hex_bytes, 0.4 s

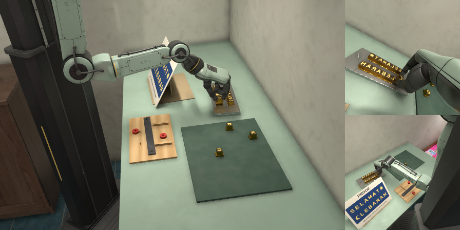R 128 698 1129, 10 99 7, 99 -10 -6, 5, tips 20 39 148, 21 72 150, 9 54 76, -13 52 68. Base. Camera 757, -5 56 83, 100 8 0

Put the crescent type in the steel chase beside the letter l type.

8117F78787F5828801FFF7F47EF807800800800800800800800800800800800800
